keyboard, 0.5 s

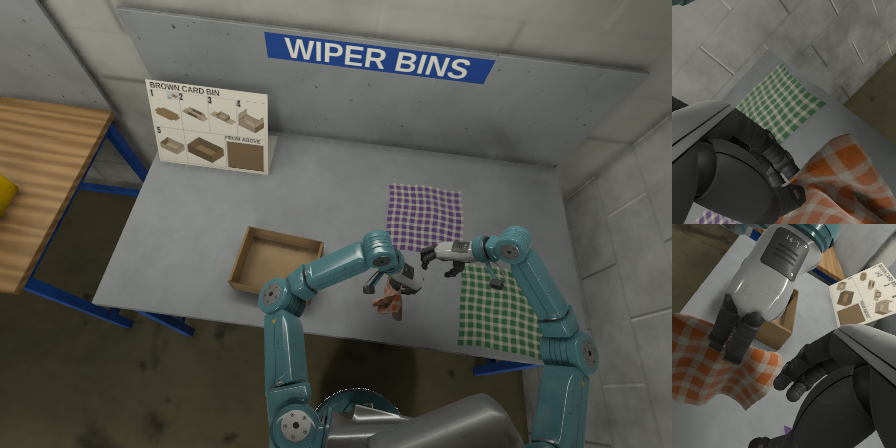R 318 911 321, -9 99 -13, -91 -2 42, 47, tips 15 16 124, 21 78 126, 4 78 125. L 220 949 277, -6 100 1, -98 -6 19, 0, tips 16 -41 122, 21 -57 124, 4 -56 124. Base. Camera 1978, 4 90 44, 100 -5 0

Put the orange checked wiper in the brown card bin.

R> a64 f8 w12 k3 q10 L> d3 s8 x1
